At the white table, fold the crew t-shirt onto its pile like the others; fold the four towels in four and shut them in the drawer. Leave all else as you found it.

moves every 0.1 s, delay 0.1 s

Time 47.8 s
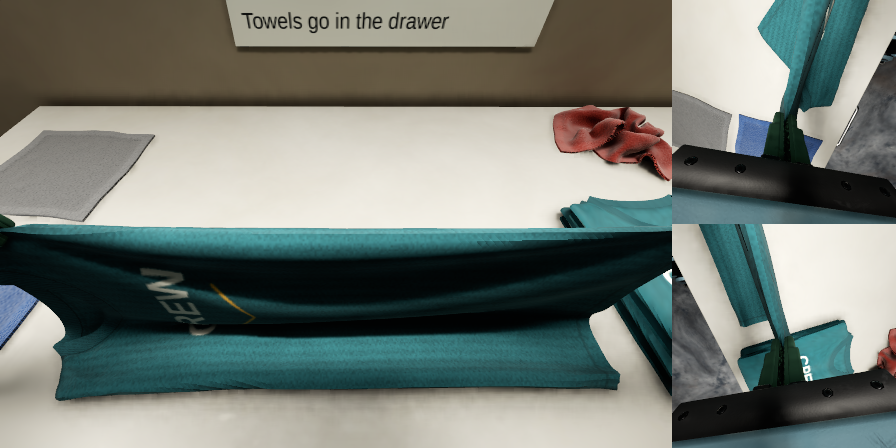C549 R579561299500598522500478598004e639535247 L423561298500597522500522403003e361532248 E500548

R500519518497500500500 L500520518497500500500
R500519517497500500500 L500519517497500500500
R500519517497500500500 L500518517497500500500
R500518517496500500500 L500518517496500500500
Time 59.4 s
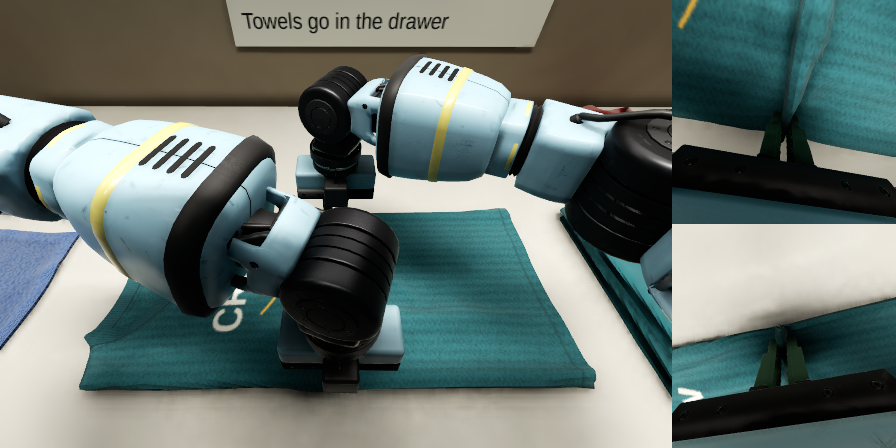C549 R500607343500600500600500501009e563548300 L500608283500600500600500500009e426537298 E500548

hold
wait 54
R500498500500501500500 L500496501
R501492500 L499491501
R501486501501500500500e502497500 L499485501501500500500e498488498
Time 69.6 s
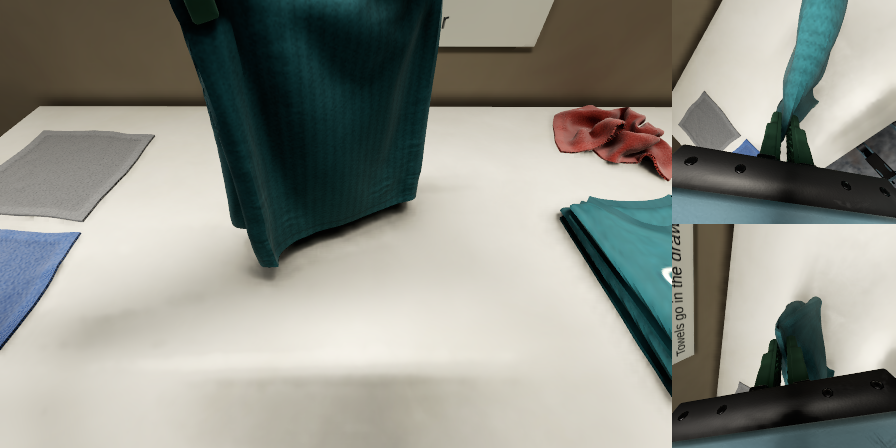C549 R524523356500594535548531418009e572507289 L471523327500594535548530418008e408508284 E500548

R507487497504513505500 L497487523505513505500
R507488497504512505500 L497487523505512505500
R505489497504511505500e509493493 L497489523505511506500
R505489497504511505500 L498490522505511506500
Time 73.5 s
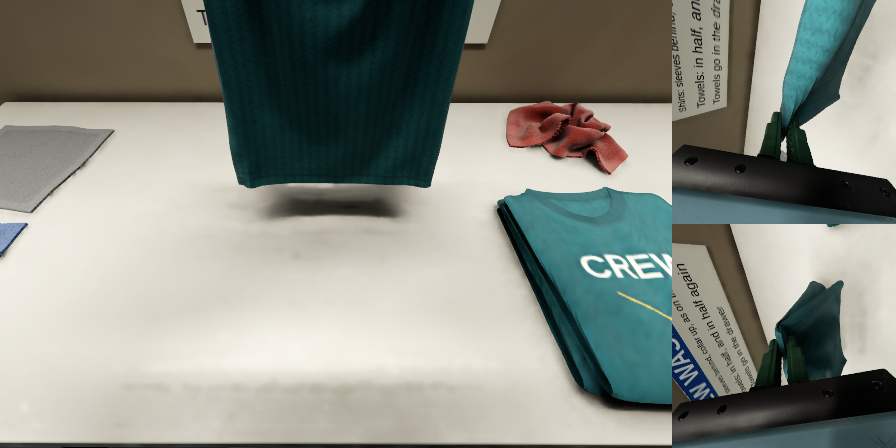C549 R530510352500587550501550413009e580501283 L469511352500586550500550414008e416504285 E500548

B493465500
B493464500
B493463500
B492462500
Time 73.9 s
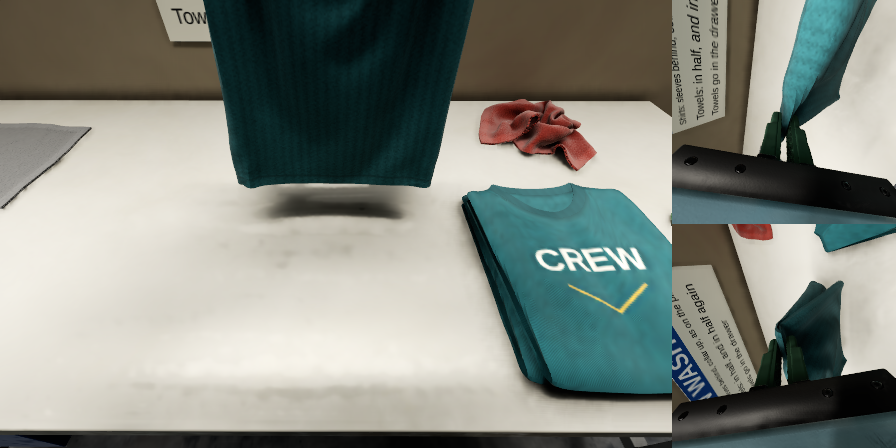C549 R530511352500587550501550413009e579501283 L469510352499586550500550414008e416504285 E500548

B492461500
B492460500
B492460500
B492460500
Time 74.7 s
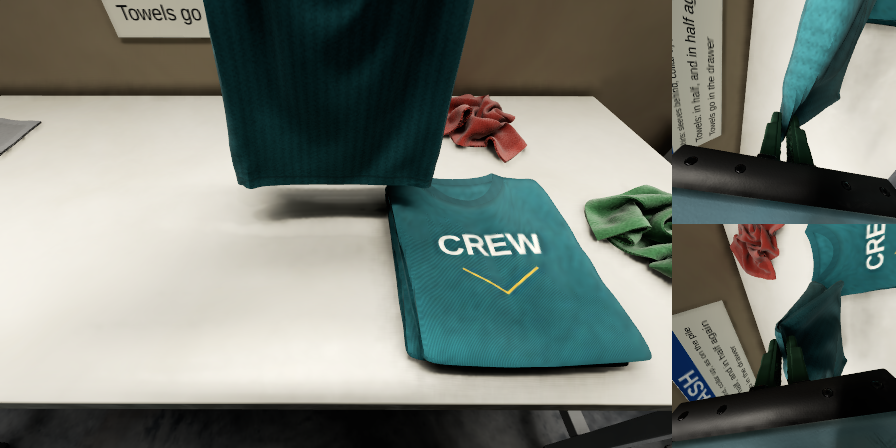C549 R530511352500587550501550413009e579501283 L469510352499586550500550414008e416504285 E500548

B492462500
B492462500
B493463500
B493464500
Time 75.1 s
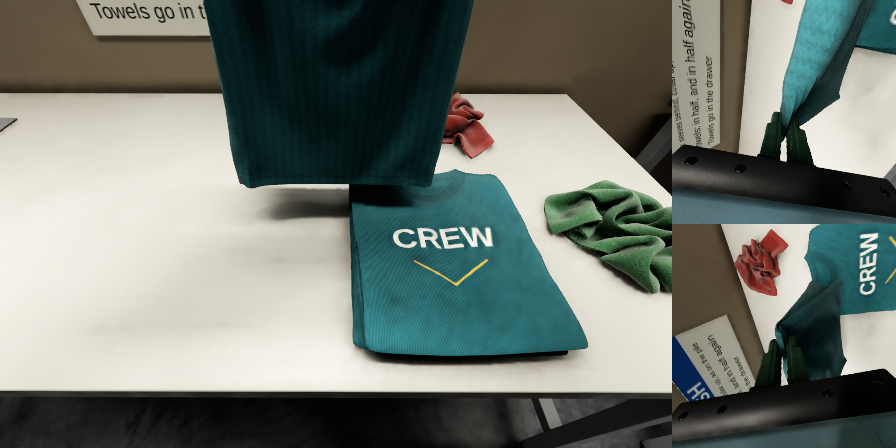C549 R530510352500587550501550413009e580501283 L469510352499586550500550414008e416504285 E500548

B493465500
B494467500
B494468500
B494470500
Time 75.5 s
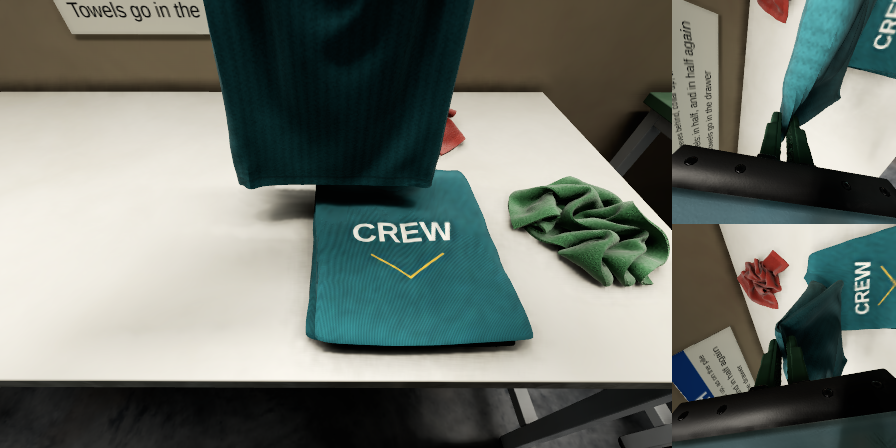C549 R530510352500587550501550413009e580501283 L469510352499586550500550414008e416504285 E500548

B494472500
B495474500
B495476500
B496478499
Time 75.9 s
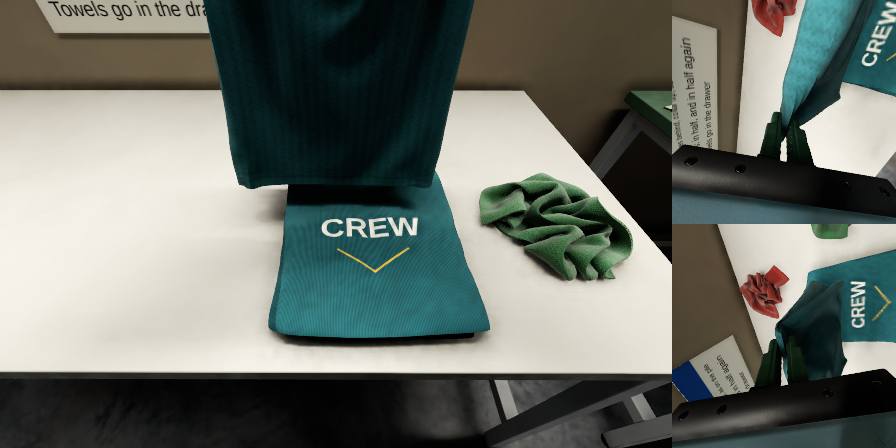C549 R530511352500587550501550413009e580501283 L469510352499586550500550414008e416504285 E500548

B496480500
B497482500
B497485500
B497488500
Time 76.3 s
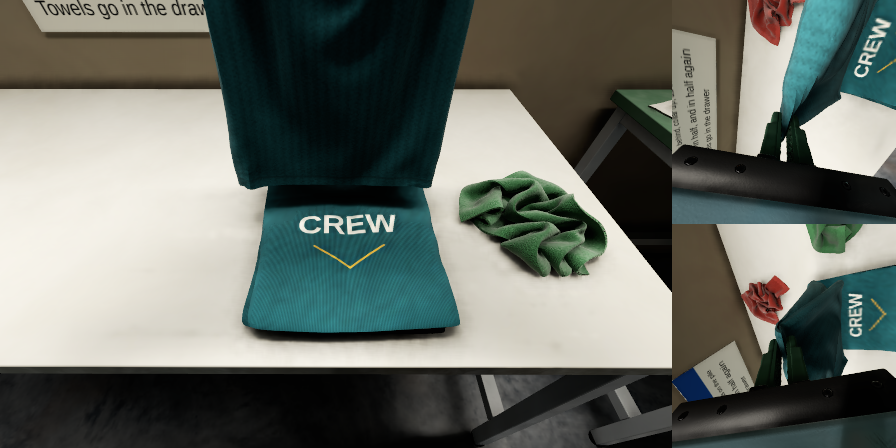C549 R530511352500587550501550413009e581501283 L469510352499586550500550414008e417504285 E500548

B498490500
B499492500
B499494500
hold
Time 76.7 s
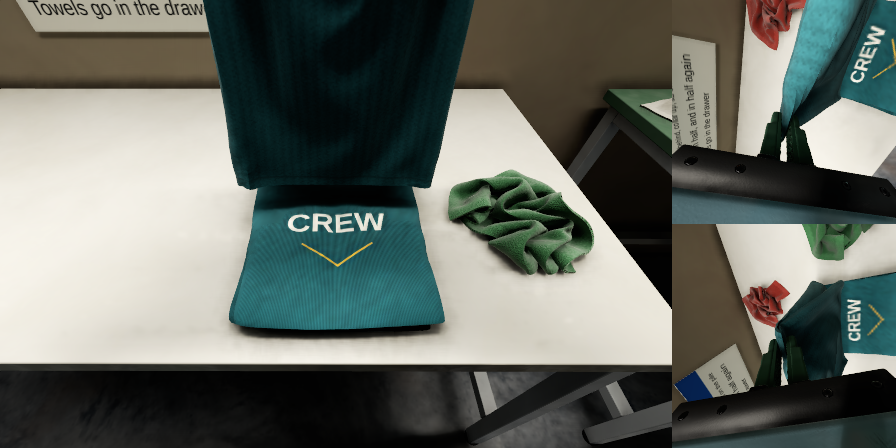C549 R530511352500587550501550413009e581501283 L469510352499586550500550414008e417504285 E500548

hold
hold
hold
hold
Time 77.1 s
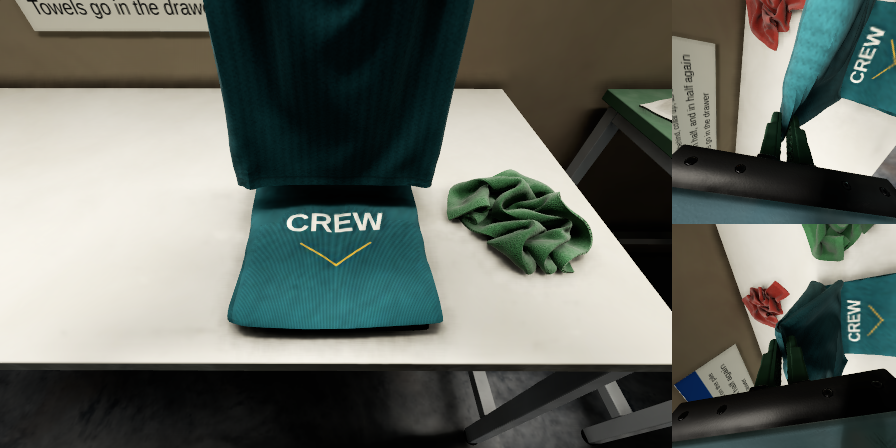C549 R530511352500587550501550413009e582501283 L469511352500586550500550414008e418504285 E500548

hold
hold
hold
hold
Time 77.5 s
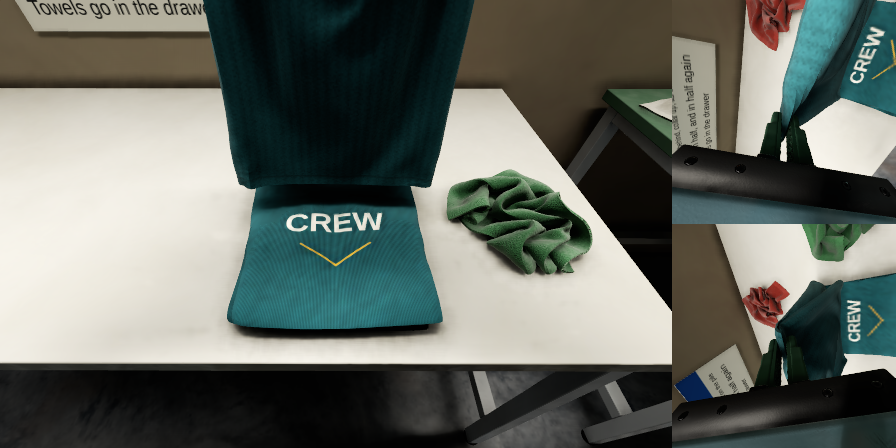C549 R530511352500587550501550413009e582501283 L469510352499586550500550414008e418504285 E500548

hold
hold
hold
hold
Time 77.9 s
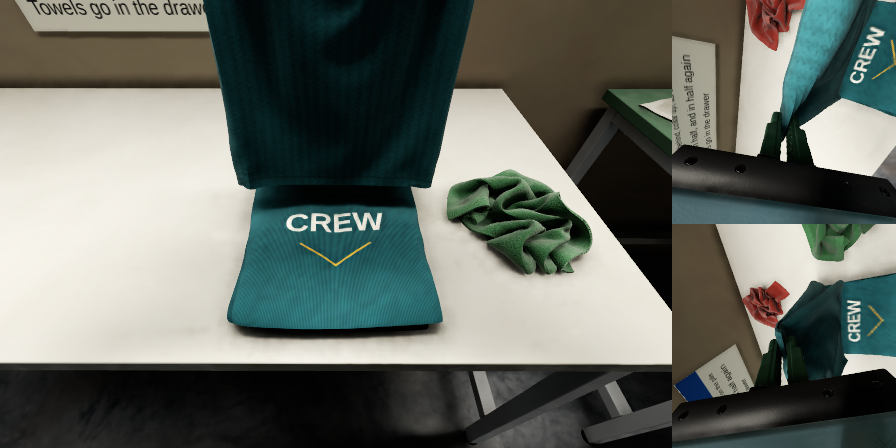C549 R530511352500587550501550413009e581501283 L469510352499586550500550414008e418504285 E500548

hold
hold
hold
hold
hold
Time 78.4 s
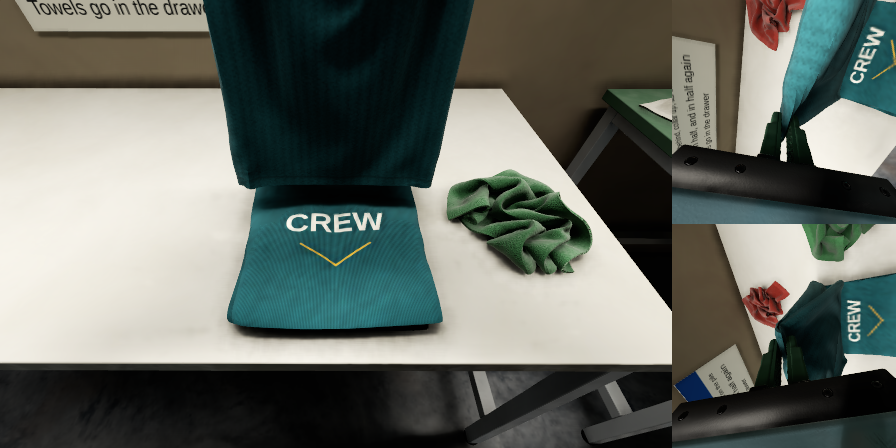C549 R530511352500587550501550413009e581501283 L469510352499586550500550414008e418504285 E500548

hold
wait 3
R500500505501500500500 L500500505501500500500
R500500510503500500500 L500500510503500500500
R499501515505500501500 L500501515504500500500
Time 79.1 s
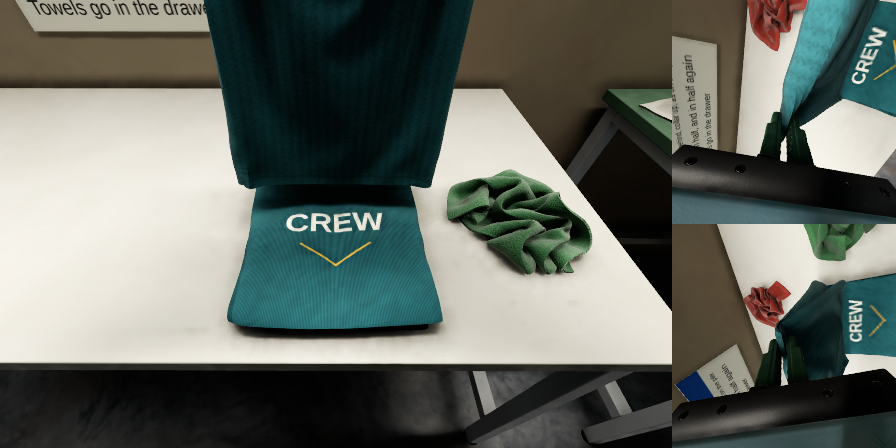C549 R530511354500586551501551414009e581501283 L469510353500586551500551414008e418504285 E500548

R499500518506500501500 L499501518505500500500
R499500521506500500500 L499501521506500500500
R499501523506500500500 L500500523507500500500
R499501525507500500500 L500500525507500500500
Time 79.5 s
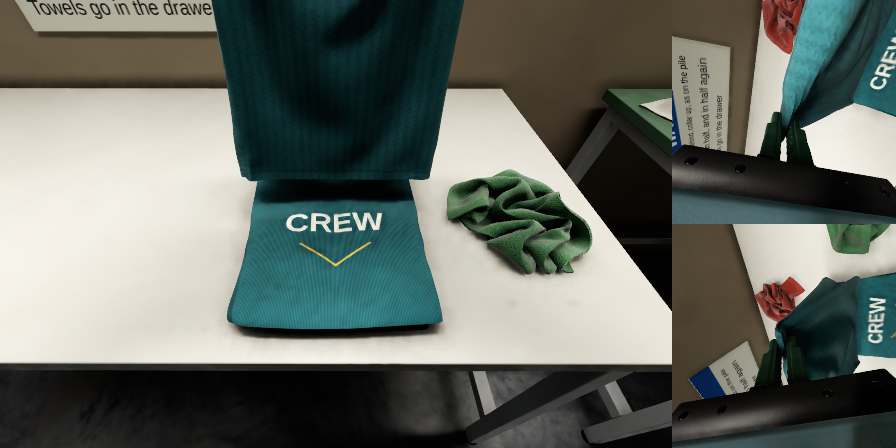C549 R529511362500582558501558418009e580502284 L469511361499582558500558418008e419506286 E500548

R500500525508500500500 L500500525507500500500
R499500525508500500500 L499500525508500500500
R498501524507500500500e493503503 L499500524508501500500
R499500523507500500500e493502503 L499500523507501500500
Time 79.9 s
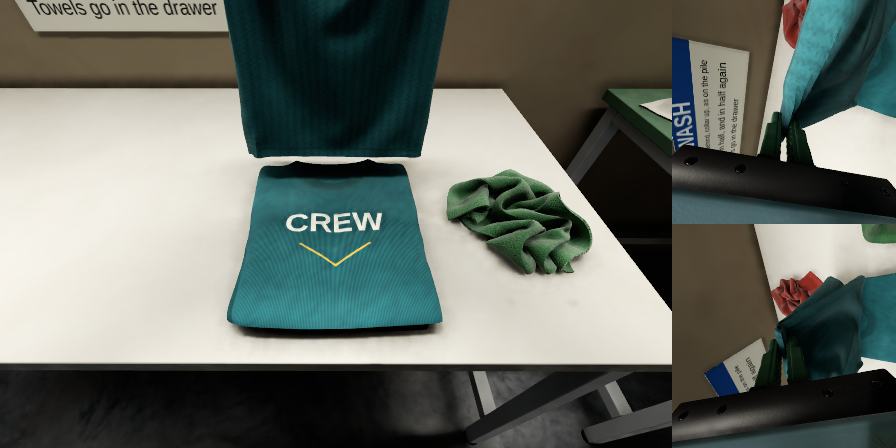C549 R529511373500575566501566425009e576505287 L469511372499575566500566425008e422508288 E500548

R499500520507500501500e495504504 L500501521506500500500
R499501517506500501500e496504503 L500501518506500500500
R500501515505500500500 L500501515505500500500
R500500511 L499500510504500500500
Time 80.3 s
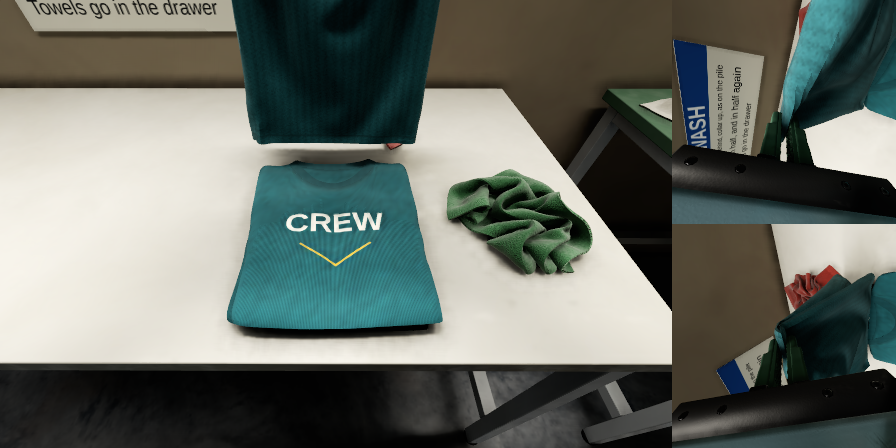C549 R528511381499569572500572431009e574506288 L468512381500569572500572431008e424510289 E500548

R500501507502500500500 L500501506
R499502503 L500502503
R500503500 L501503500
R500504498 L500504498
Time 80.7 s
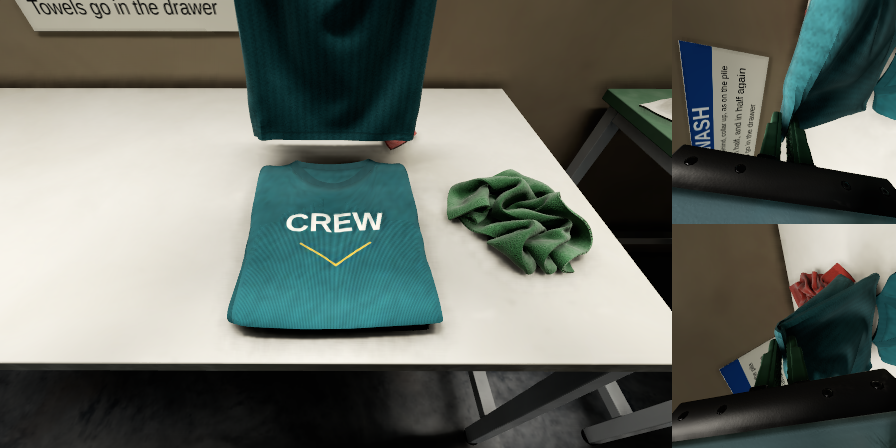C549 R528512384500567574501574433009e572507289 L469512384500567574500574433008e425511290 E500548

R500505497 L499505498
R500508496 L500508496e491501499
R501511493 L500511493
R501514489499501500500 L500514489499500500500
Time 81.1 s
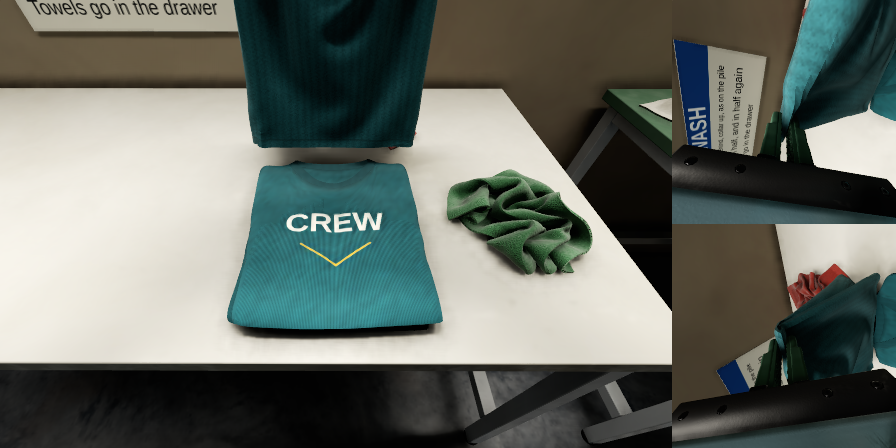C549 R528515382500567574501574433009e575508289 L469515382500567574500574433008e423512290 E500548

R500518485498500500500 L500518485498500500500
R500521482498500500500 L499520482498500500500
R500522480498500500500 L499522480498500500500
R500522479497500500500 L500524478497500500500
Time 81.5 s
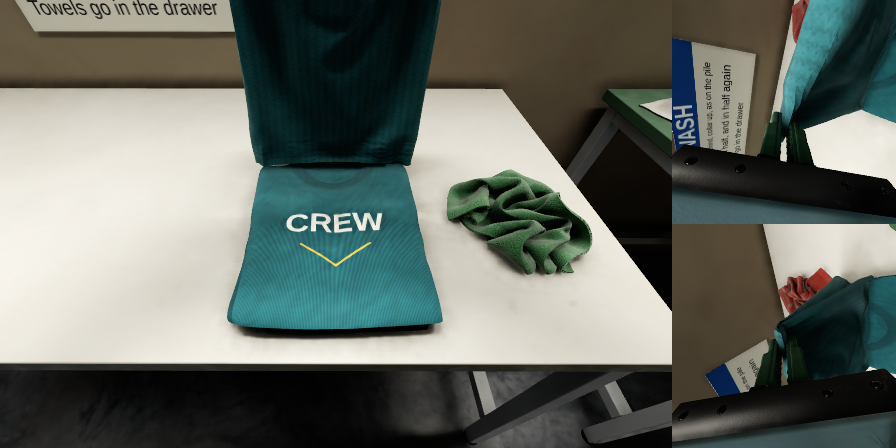C549 R529524376500569573500573431009e582511289 L468523375500569573500573431008e415515290 E500548

R500523478e517504496 L501524478497500500500
R500523479498500500500e516504496 L500523479497500500500e485506497
R501523479497500500500e515505497 L500523479e486505496
R500522479 L500521480498500499500
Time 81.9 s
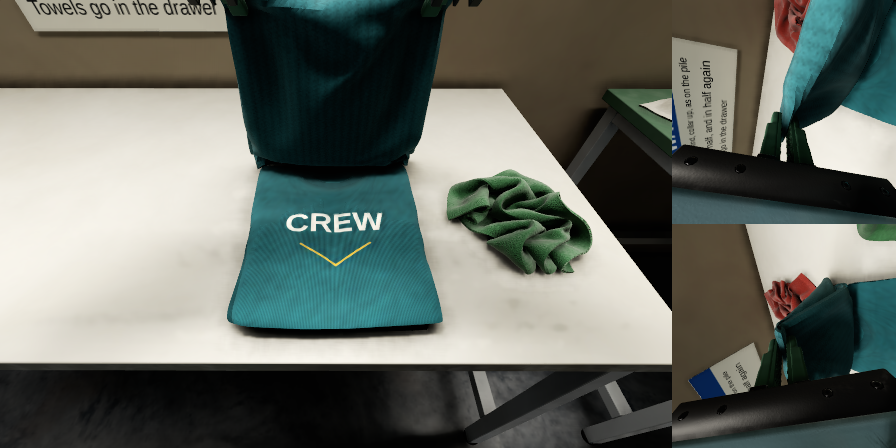C549 R529534366500571570501570429009e590513287 L468534366499571570500570429008e408519289 E500548

R500522479498500500500 L500523479
R501523479498500500500 L499523478498500500500
R501524477497500500500 L500524477497500501500
R500525476 L500524477497500500500
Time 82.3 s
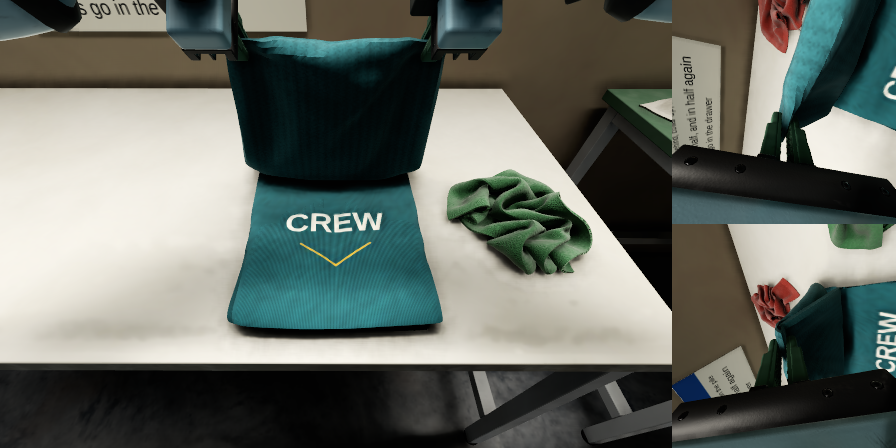C549 R529543357500573568501568427009e596516286 L468544357500573568500568427008e402522288 E500548

R500524477498500500500e509504497 L500524477
R500523477498500500500 L500524477498500500500
R500522478498500500500 L500522478
R500520481498500500500 L500520481498500500500
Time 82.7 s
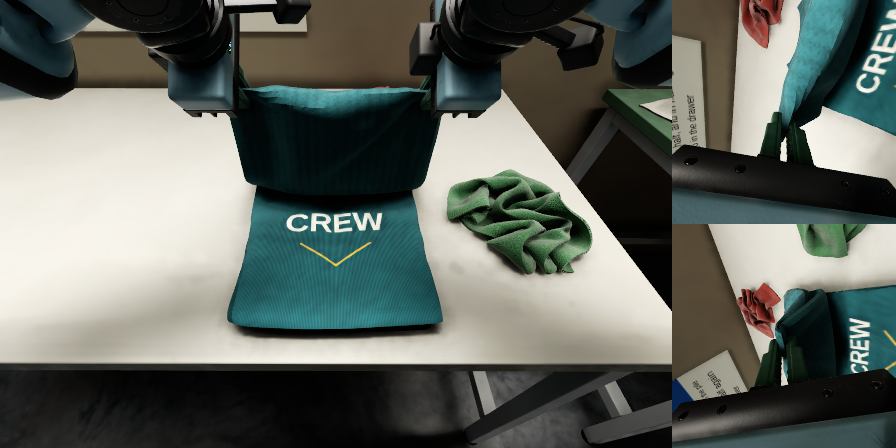C549 R529554347500575566501566425009e600519285 L469554347500575566501566425008e398526287 E500548

R500518483498500500500 L500518483498500500500e495503498
R501514487 L499514487
R501510490 L500510490499500500500
R500505494499500500500e502506501 L500506494
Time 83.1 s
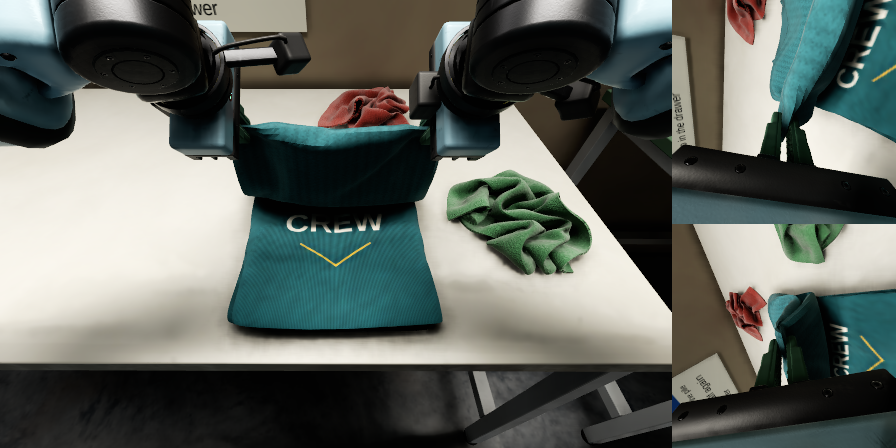C549 R529561341500576565501565424009e603521285 L469561340500576565501565424008e395529286 E500548

hold
hold
hold
hold
hold
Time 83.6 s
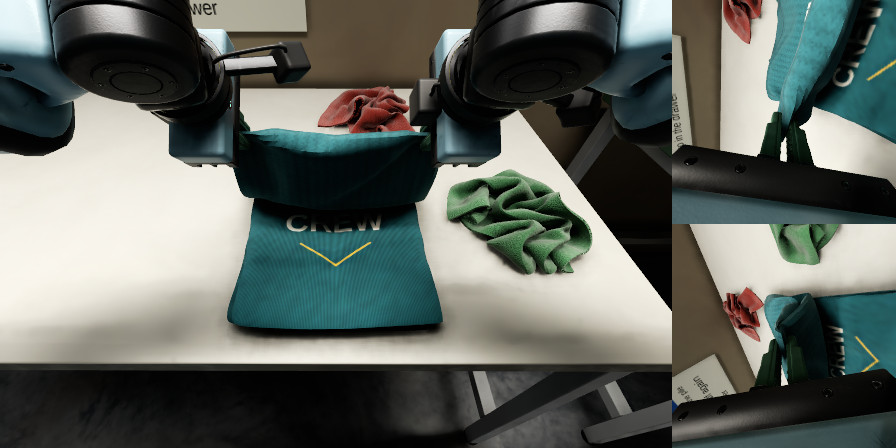C549 R529562339500577564501564423009e603523285 L469562339500576565501565424008e395529286 E500548

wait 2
R500501501 L500500501
R500501502 L500500502 B499500500
R500500503 L501500503 B497500500
R500499503 L501500503 B496501500
R500500504 L501500504 B495501500
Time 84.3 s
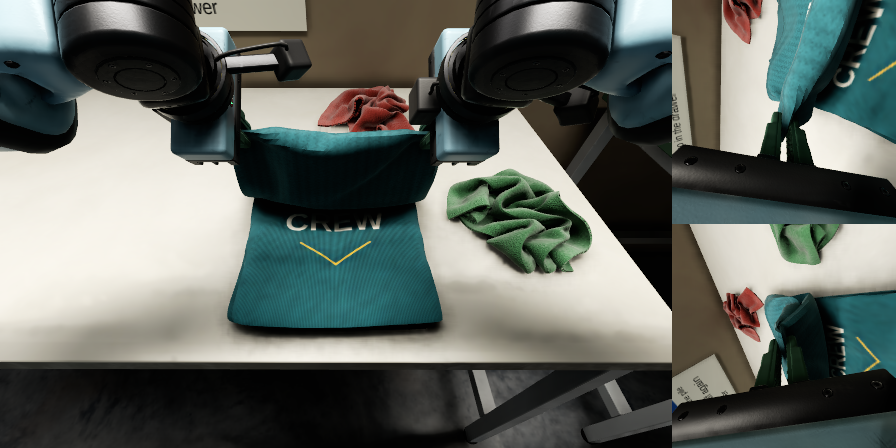C549 R529562340500577564501564423009e603523285 L469562340500576564501564424008e395529286 E500548

R500500506 L500500506 B494501500
R501500508 L501500508 B493501500
R501500508 L502500508 B492501500
R501500509 L501500509 B490501500
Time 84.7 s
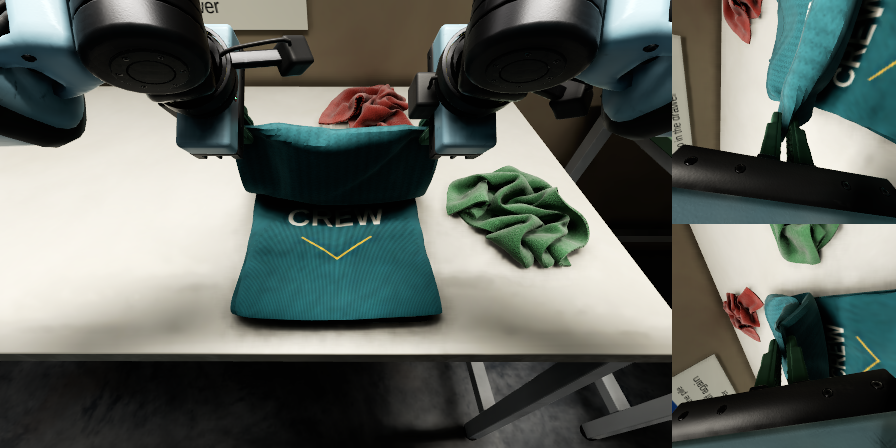C549 R529562343500577564501564423009e602523286 L469562343500576564501564424008e396530287 E500548

R501500510 L500500510 B489501500
R501500511 L501499511 B488501500
R501499512 L502499513 B488501500
R502500514 L502500514 B487501500
